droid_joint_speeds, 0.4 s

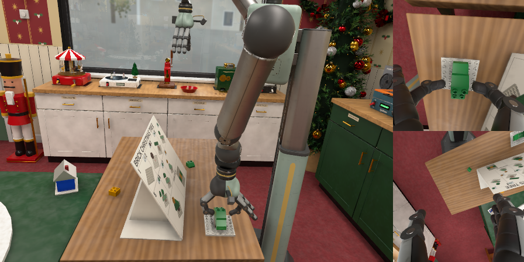R joints 138 19 -106 114 -71 42 97, 410 -37 526, 0 0 -100, 0 100 0, 126, tips 0 -75 145, 23 74 147, 0 74 147, -23 74 147. L joints 33 96 -109 123 -16 -26 -69, 122 448 60, -1 -1 -100, 96 27 -1, 46, tips 0 33 129, 23 -102 130, 0 -31 130, -23 -103 129. Torso joints 863. Base. Camera 64 1168 621, 20 -91 -36, -97 -24 6

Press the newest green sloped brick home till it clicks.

[0.00, 0.00, 0.00, 0.00, 0.00, 0.00, 0.00, 0.00, 0.000, 0.000, 0.000, 0.000, 0.000, 0.000, 0.000, 0.000, 0.000, 0.000, 0.000, 0.000, 0.01, 0.00, 0.02, 0.00, -0.03, 0.00, 0.05, 0.83, 0.000, -0.021, -0.001, 0.000, 0.000, 0.000, 0.000, 0.023, -0.001, 0.000, 0.000, 0.000, 0.000, 0.000, 0.000, 0.000]
